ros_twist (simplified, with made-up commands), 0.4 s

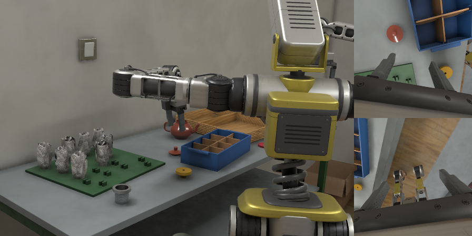R 384 -125 339, 0 0 -100, 0 -100 0, 110. L 404 371 148, 10 -13 -99, -81 -59 0, 74. Base. Camera -1279 243 619, 96 7 -25, 8 -100 4

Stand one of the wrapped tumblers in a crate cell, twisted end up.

right_twist: {linear: {x: 0.000, y: 0.000, z: 0.000}, angular: {x: 0.00, y: 0.00, z: 0.00}}
right_gripper: {position: 0.110}
left_twist: {linear: {x: -0.007, y: 0.100, z: 0.003}, angular: {x: -0.08, y: -0.08, z: 0.71}}
left_gripper: {position: 0.074}
cmd_vel: {linear: {x: 0.000, y: 0.000}, angular: {z: 0.000}}
